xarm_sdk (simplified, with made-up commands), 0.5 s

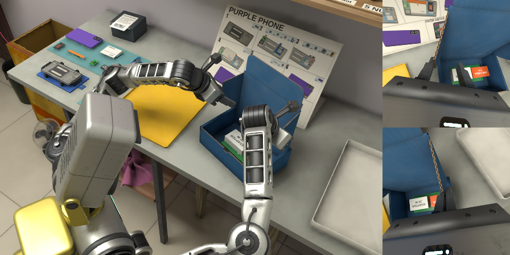R 595 -67 160, 58 10 -81, 17 -99 0, 2. L 563 156 158, 71 -10 -69, -14 -99 0, 52. Base. Camera 25 -558 973, 34 59 -73, 87 -49 1
right.set_servo_cartesian([595.3, -67.0, 159.8, -180.0, -36.1, 9.8])
right.set_gripper_position(18)
left.set_servo_cartesian([562.8, 156.5, 158.5, -179.8, -46.0, -8.0])
left.set_gripper_position(401)
base.move(0.0, 0.0, 0.0)

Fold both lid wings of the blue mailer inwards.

right.set_servo_cartesian([579.9, -67.0, 143.7, -180.1, -46.9, 7.7])
right.set_gripper_position(0)
left.set_servo_cartesian([542.6, 138.5, 148.4, -179.8, -46.1, -20.8])
left.set_gripper_position(399)
